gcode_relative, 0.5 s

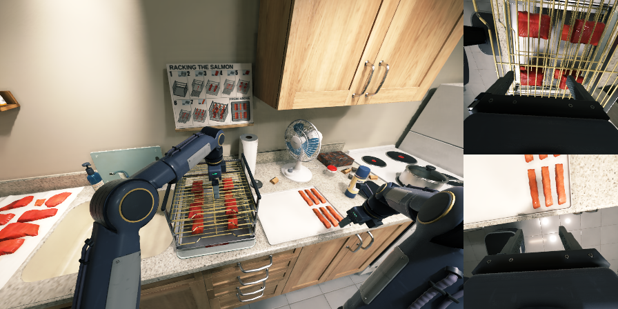R 377 -553 311, 26 0 -97, 0 -100 0, 75. L 553 -13 428, 0 0 -100, 100 1 0, 110. Base. Head -8 32. Camera 62 -15 887, 84 -12 -53, -14 -99 0

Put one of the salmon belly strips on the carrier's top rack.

T1 G91 G1 X0.4 Y0.2 Z0.7 A0.1 B0.1 C0.0 S32.2
T2 G91 G1 X-35.4 Y78.6 Z56.6 A-0.1 B0.0 C-4.0 S110.0
